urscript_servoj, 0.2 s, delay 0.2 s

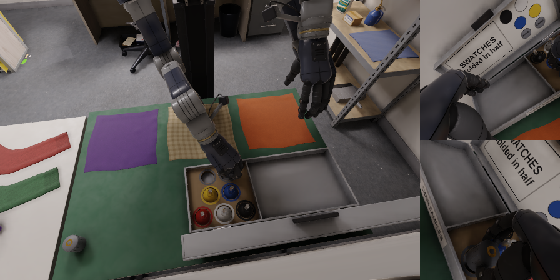R joints -41 29 30 78 6 -66 -29, 547 29 65, 6 6 -100, 78 62 9, 33, tips 15 21 124, 24 70 125, 6 69 125, -10 43 56, -22 42 51. L joints 44 45 -49 120 30 -108 27, 458 212 254, 0 0 -100, -100 0 0, 96, tips 15 12 123, 21 -106 124, 4 -106 125, -13 -107 122, -28 -104 102. Torso joints 597. Base. Camera 798 -57 638, -53 7 -84, 14 99 -1
servoj([-0.7242, 0.4975, 0.5250, 1.3670, 0.1011, -1.1498, -0.5147]) # right
rq_move(167) # right
set_thumb([0.015, 0.021, 0.124]) # right
set_index([0.024, 0.070, 0.125]) # right
set_middle([0.006, 0.069, 0.125]) # right
set_ring([-0.010, 0.043, 0.056]) # right
set_little([-0.022, 0.042, 0.051]) # right
servoj([0.7700, 0.7836, -0.8469, 2.1024, 0.5201, -1.8936, 0.4736]) # left
rq_move(0) # left
set_thumb([0.015, 0.012, 0.123]) # left
set_index([0.021, -0.106, 0.124]) # left
set_middle([0.004, -0.106, 0.125]) # left
set_ring([-0.013, -0.107, 0.122]) # left
set_little([-0.028, -0.104, 0.102]) # left
set_torso([0.597])
set_base([0.000, 0.000, 0.0000])

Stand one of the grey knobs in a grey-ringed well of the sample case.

servoj([-0.7220, 0.4952, 0.5246, 1.3516, 0.1042, -1.1333, -0.5184]) # right
rq_move(206) # right
set_thumb([0.016, 0.033, 0.122]) # right
set_index([0.023, 0.064, 0.124]) # right
set_middle([0.006, 0.065, 0.124]) # right
set_ring([-0.010, 0.044, 0.056]) # right
set_little([-0.021, 0.041, 0.051]) # right
